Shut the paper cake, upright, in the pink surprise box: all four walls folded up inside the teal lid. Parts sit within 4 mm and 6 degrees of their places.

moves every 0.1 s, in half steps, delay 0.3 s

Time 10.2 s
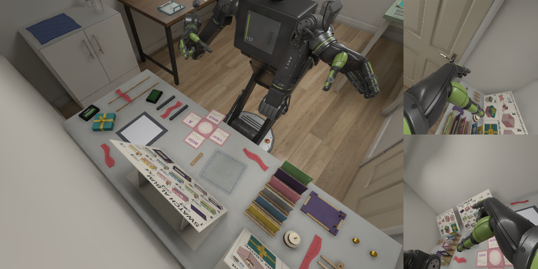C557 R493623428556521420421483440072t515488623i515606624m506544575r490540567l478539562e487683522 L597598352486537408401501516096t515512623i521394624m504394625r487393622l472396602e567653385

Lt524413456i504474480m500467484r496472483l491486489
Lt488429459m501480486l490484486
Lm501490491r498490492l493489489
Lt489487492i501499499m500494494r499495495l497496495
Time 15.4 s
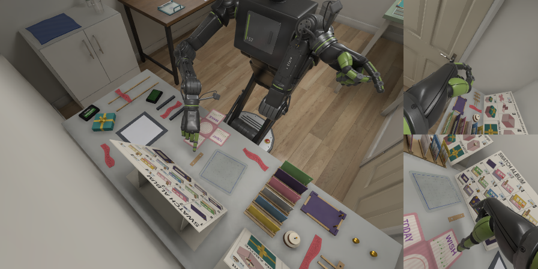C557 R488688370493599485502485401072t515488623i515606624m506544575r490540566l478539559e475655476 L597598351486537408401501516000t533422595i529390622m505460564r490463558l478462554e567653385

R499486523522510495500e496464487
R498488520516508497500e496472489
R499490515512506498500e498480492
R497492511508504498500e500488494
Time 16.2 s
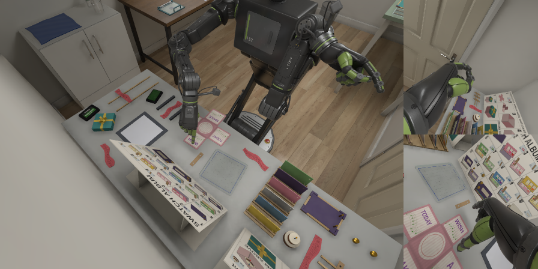C557 R487684379502599514488514402072t515488623i515606624m506544575r490540566l478539559e472640470 L597598351486537408401501516000t533422595i529390622m505460564r490463558l478462554e567653385

hold
hold
R501496504
hold
R501496504
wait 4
L503494503497496499500
L507488502492490494500
L511480501489482491500
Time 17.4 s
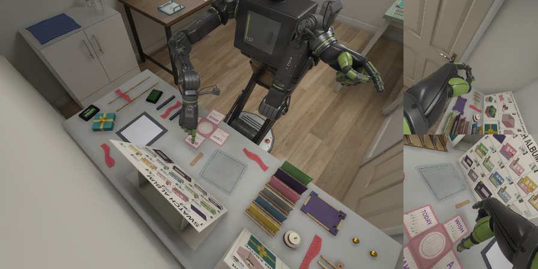C557 R488684379502599514488514402072t515488623i515606624m506544575r490540566l478539559e472640470 L597598351486537408401501516000t533422595i529390622m505460564r490463558l478462554e567653385

L511474503483476486500
L508466506477472482500
L502458508469470474500
L491450511461468468500
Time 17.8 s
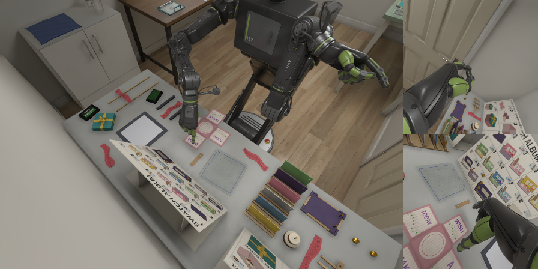C557 R488684379502599514488514402072t515488623i515606624m506544575r490540566l478539559e472640470 L599595351496532405400506506000t533422595i529390622m505460564r490463558l478462554e570655385

L474446517454468460500
L449444525446472450500
L417452530441480439500e582536495
L383470535437492428500e590534501
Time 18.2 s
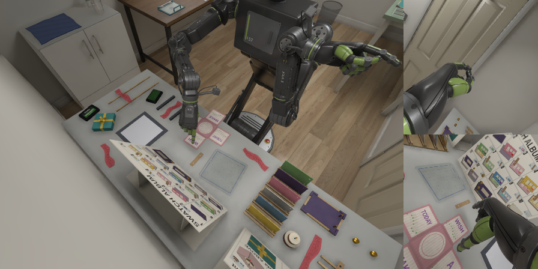C557 R488684379502599514488514402072t515488623i515606624m506544575r490540566l478539559e472640470 L599585352522505403405525480000t533422595i529390622m505460564r490463558l478462554e579661383

L344502539435504414500e601530501
L312550541437518400500e610522503
L287614542445530387500e615512505
L284678547458542375500e613496504
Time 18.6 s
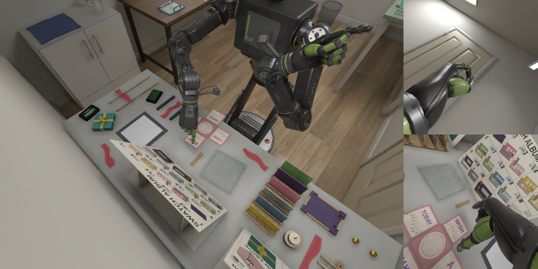C557 R488684379502599514488514402072t515488623i515606624m506544575r490540566l478539559e472640470 L579575359522452415428550453000t533422595i529390622m505460564r490463558l478462554e596668381

L308714557472544372500
L349704567481538382500e568464483
L386662578482528397500e538450467
L413618584476522411500e514440458
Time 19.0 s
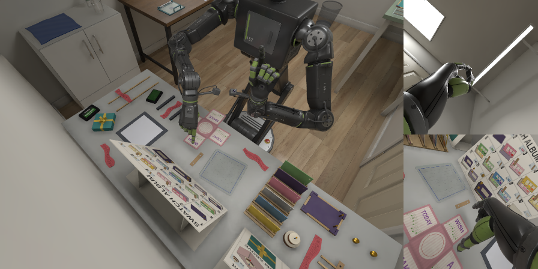C557 R488684379502599514488514402072t515488623i515606624m506544575r490540566l478539559e472640470 L532604370451436441470576442000t533422595i529390622m505460564r490463558l478462554e619671383

L437596581471518421500e503436457
L459592563472516425500e501438462
L474592536481514428500e497448470
L483584505495510432500
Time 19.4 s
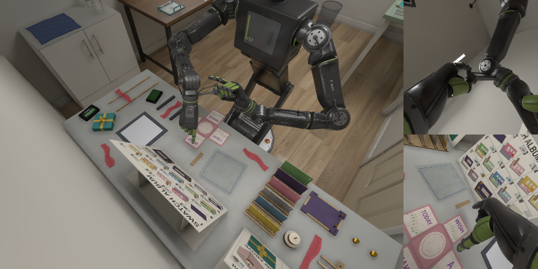C557 R488684379502599514488514402072t515488623i515606624m506544575r490540566l478539559e472640470 L507639387409481462514572432000t533422595i529390622m505460564r490463558l478462554e629663377

L489574485507506435500
L494564475515502436500
L503556470521496439500
L513548475524494444500
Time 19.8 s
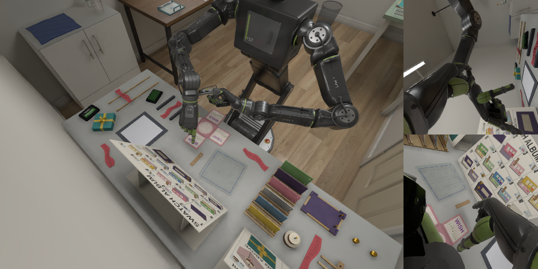C557 R488684379502599514488514402072t515488623i515606624m506544575r490540566l478539559e472640470 L502661392408526470539552424000t533422595i529390622m505460564r490463558l478462554e629653372

L521542479525494446500e487486492
L526532481522494449500e487486492
L531526486521494453500e487490493
L535520491522494455500e489488493
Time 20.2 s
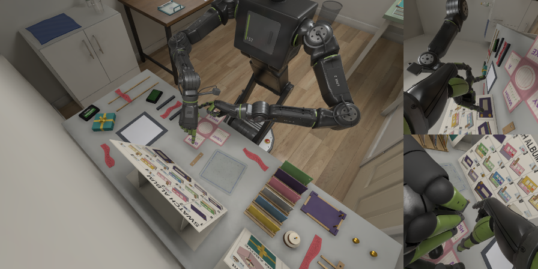C557 R488684379502599514488514402072t515488623i515606624m506544575r490540566l478539559e472640470 L504675386429567476561541432000t533422595i529390622m505460564r490463558l478462554e626649369

L537512492520494458500e488492495
L536506495517496461500e488492495
L537504499516496465500e490490495
L534498500514496470500e490490495
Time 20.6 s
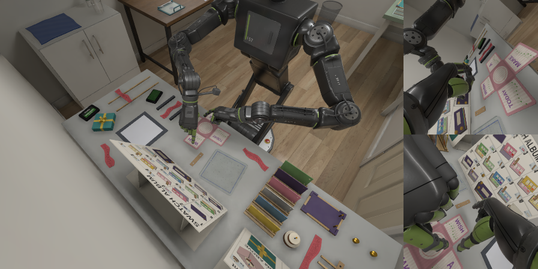C557 R488684379502599514488514402072t515488623i515606624m506544575r490540566l478539559e472640470 L513682382458590487576527441000t533422595i529390622m505460564r490463558l478462554e624646368

L532496500511496474500e491494497
L528496502509498476500e491496497
L522496503509498481500e493498498
L518494503506498486500
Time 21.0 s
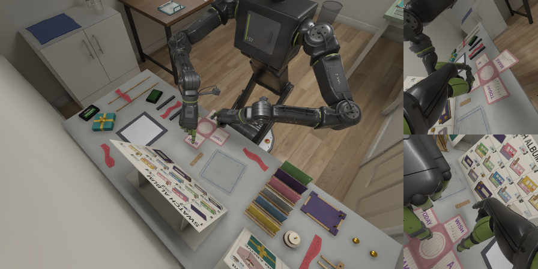C557 R488684379502599514488514402072t515488623i515606624m506544575r490540566l478539559e472640470 L521683382481598497583514446000t533422595i529390622m505460564r490463558l478462554e623644367

L511494503503500491500
L507496502503500495500
L503496503501500497500
hold
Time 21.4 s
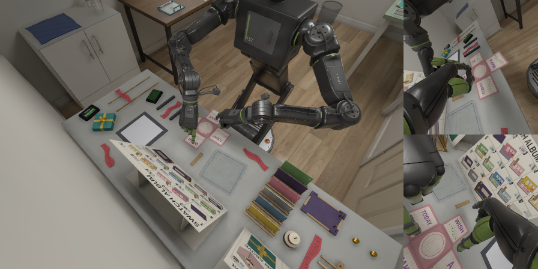C557 R488684379502599514488514402072t515488623i515606624m506544575r490540566l478539559e472640470 L526682382494600502585506447000t533422595i529390622m505460564r490463558l478462554e622643366

hold
hold
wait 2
L499498504
L500496506
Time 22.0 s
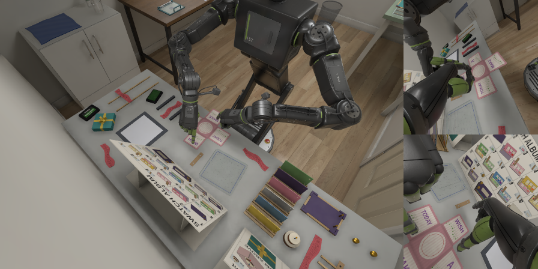C557 R488684379502599514488514402072t515488623i515606624m506544575r490540566l478539559e472640470 L527682382495600503585505447000t533422595i529390622m505460564r490463558l478462554e622643366

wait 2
L501498502
Rt500504501i500496501
R499500503t500512502i500489502 L500502500
R498504501t500512501i500487501 L498504501
R498508501t500512499i500487495 L496506501
R497510499t500509494i500489490 L497510499
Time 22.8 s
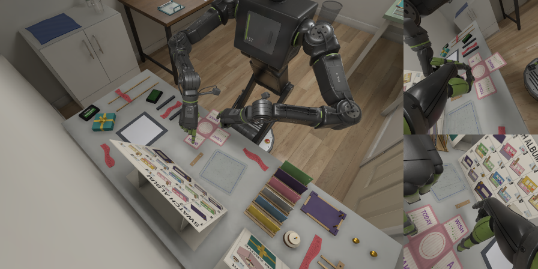C557 R488684379502599514488514402070t515489623i515604624m506544575r490540566l478539559e472640470 L527682382495600503585505447000t533422595i529390622m505460564r490463558l478462554e622642366

R497510499t500511487i500489485 L497510499
R497510499t500509485i499496492 L497510499
R497510499t500504491i500497494 L497510499
R496510499t499502499i500498498 L497512499
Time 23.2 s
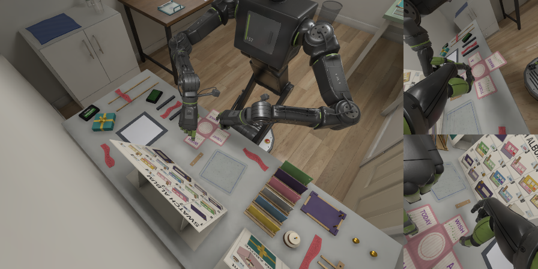C557 R487686378502599514488514402045t515505623i516586620m506544575r490540566l478539559e472641470 L526684382495600503585505447000t533422595i529390622m505460564r490463558l478462554e622643366

R496510499t500504501i501494497m500500498r500500499l501500499 L496510499
R497510499t500501499i500500501m500500499r499500500l501500500 L496510499
R497510499t500504498i500498500m500500499r500500499l500500499 L497510499
R497510499t500506498i500496499m500500497r500500497l500500497 L497510499
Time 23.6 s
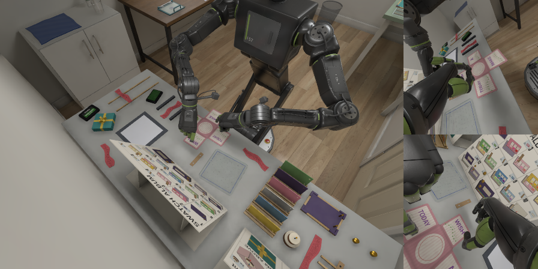C557 R486688377502599514488514402033t515513610i515579610m506544575r490540566l478539559e473642469 L526687381495600503585505447000t533422595i529390622m505460564r490463558l478462554e621644367

R497510499i501494498l501500497 L497510499
R497510499t500496499i499504500m500500502r500500502l500500502 L497510499
R497510499i499506500r500500502l500500502 L497510499
R497510499r500500502 L497510499
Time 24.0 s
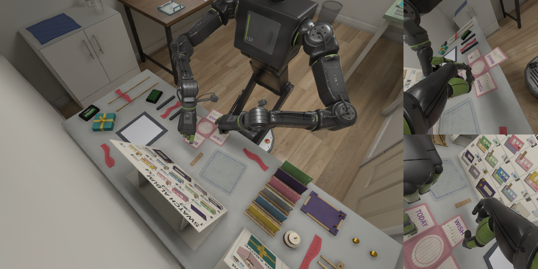C557 R486691377502599514488514402027t515518609i516575609m506544573r490540564l478539558e474643469 L525690380495600503585505447000t533422595i529390622m505460564r490463558l478462554e620646367

R497510499t500498500i500502500r500500501l500500501 L497510499
R497510499 L497510499
R498508501 L498508501
R498504501 L498506501
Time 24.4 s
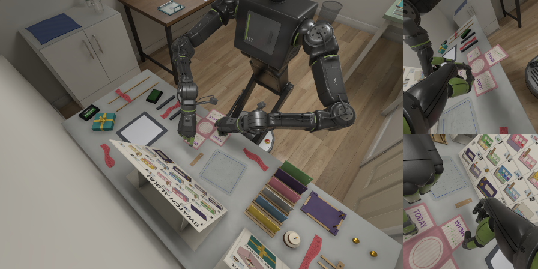C557 R485694376502599514488514402032t515515608i516579609m506544574r490540565l478539559e475644468 L525692379495600503585506447000t533422595i529390622m505460564r490463558l478462554e620647367

R499502503
hold
hold
hold
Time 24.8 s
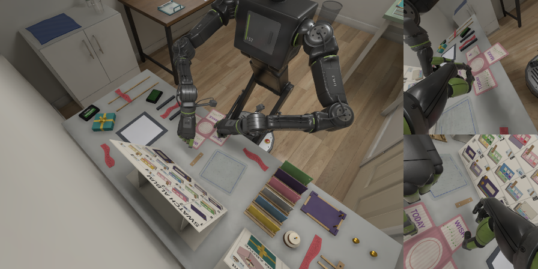C557 R485696375502599514488514402032t515514608i516579609m506544575r490540566l478539560e476645468 L524694378495600503585506447000t533422595i529390622m505460564r490463558l478462554e619648368

R499510504 L502512506
R499524504 L505530509
R500536506500502500500 L507546510
R500540506 L508552512499500498500
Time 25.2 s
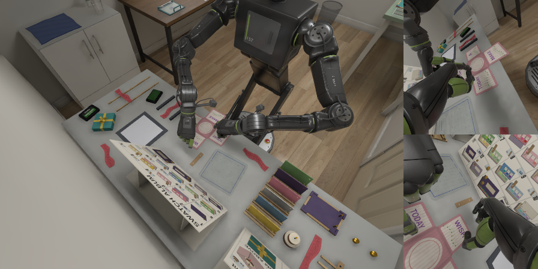C557 R485696375502599514488514402032t515514608i516579609m506544575r490540566l478539560e476645468 L524695378495600503585506447000t533422595i529390622m505460564r490463558l478462554e619648368

R500536506 L505546509
R499528504 L502534506
R501524502e505504496 L499524503
R501522504 L499516503
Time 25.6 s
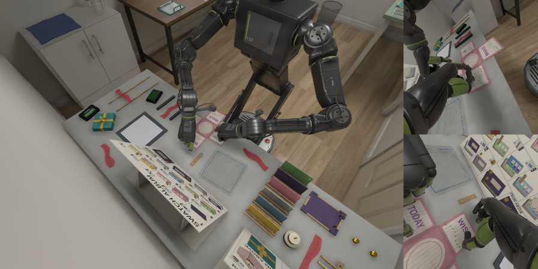C557 R484705376502599514488514402032t515514608i516579609m506544575r490540566l478539560e477648469 L526705380496600503585505447000t533422595i529390622m505460564r490463558l478462554e620651369

R499512503
L501508504
hold
hold
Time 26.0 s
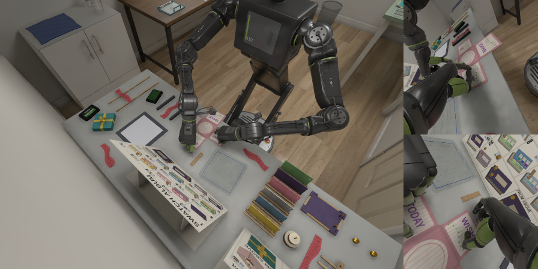C557 R484710376502599514488514402032t515514608i516579609m506544575r490540566l478539560e478650468 L525709380495600503585506447000t533422595i529390621m505460564r490463558l478462554e620654370

L501506502
R500502506
R503504510 L501508504i499502500
R506504511i499502502 L501510504
R507504515 Li499503501
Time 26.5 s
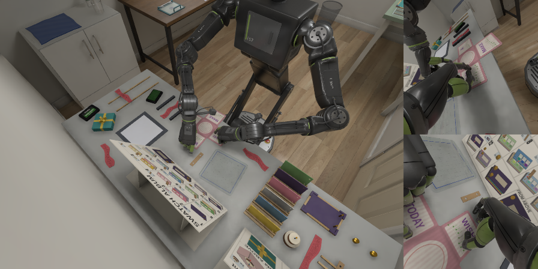C557 R484710376502599513488513402032t515514608i516578608m506544575r490540566l478539560e478650468 L525709380495600504585507447000t533422595i529389621m505460564r490463558l478462554e620654371

R509506516
R509506516i500500501
R507506517i500499501
R504498513 Li499504502
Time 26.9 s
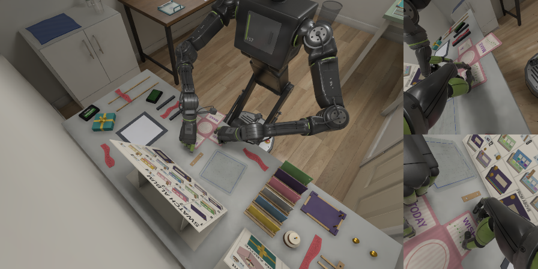C557 R485709377502599513487513402033t515514608i515580609m506544575r490540566l478539560e477651470 L525710380494600504585507447000t533422595i529388620m505460564r490463558l478462554e620654371

R504490511i500497501
R506482511 Li498505502
R506472511502500499500i501494499
R508464512511500494500 Li498506502
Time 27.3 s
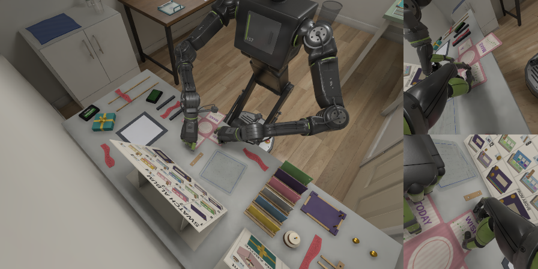C557 R486709378502599513487513402034t515514608i515583610m506544575r490540566l478539560e476651471 L525710380494600504585507447000t533422595i530388620m505460564r490463558l478462554e620654371

R508462512519498486500i501492498 L503510501
R511462513525498479500i501491498 Li497506502
R510462518531498478500i501491498
R511466522533498477500i501491498 Li496506503
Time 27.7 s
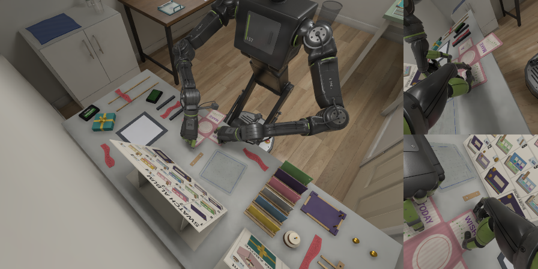C557 R487704380503599516487516402035t515514608i515584610m506544575r490540566l478539560e475649471 L525710381494600505585507447000t533422595i530389621m505460564r490463558l478462554e620654371

R510470524533498477500i501491499
R511476528529498478500 Li495507503
R512480532526498481500 Li495508503
R510484532519498486500i500499500 Li495508503
